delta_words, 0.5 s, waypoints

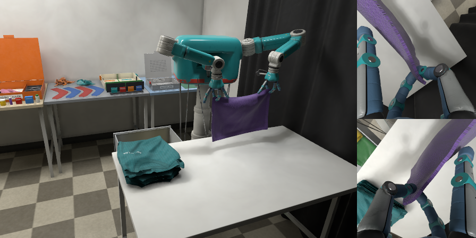R 233 481 1457, 6 100 4, 37 1 -93, 0, tips 0 -9 120, 81 0 120, 0 5 118, -75 0 122. L 584 462 1590, -1 100 7, -41 -6 91, 0, tips 0 6 120, 83 0 119, 0 -6 120, -85 0 117. Base. Camera 1615, 1 39 92, 100 -3 0

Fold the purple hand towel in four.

R left 3 up 3 away 3 tipnear 2 tipleft 3 close 1t500517488i504500498m500478483r500500500 L down 14 away 6 tipnear 2 cw 4 tipleft 1t500484488i502500498m500526478r499500500 B500500500
